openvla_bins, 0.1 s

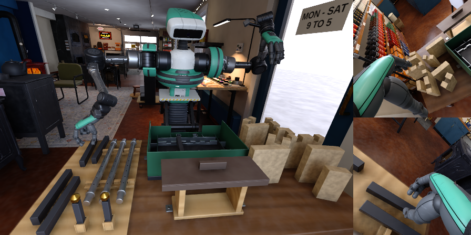R -402 112 730, -4 92 38, -98 3 -18, 29, tips 15 25 125, 24 69 125, 6 69 125, -10 40 66, -21 39 59. L 429 -275 786, -4 92 38, -12 -38 92, 96, tips 15 12 123, 21 -106 124, 4 -106 125, -13 -107 122, -28 -104 102. Base. Camera 455, 4 -92 -38

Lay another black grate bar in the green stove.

128 134 131 128 128 128 78 128 128 128 128 128 128 128 128 128 128 128 128 128 128 128 128 128 128 128 128 128 255 128 128 128 128 128 128 128 128 128 128 128 128 128 128 128 128 128 128
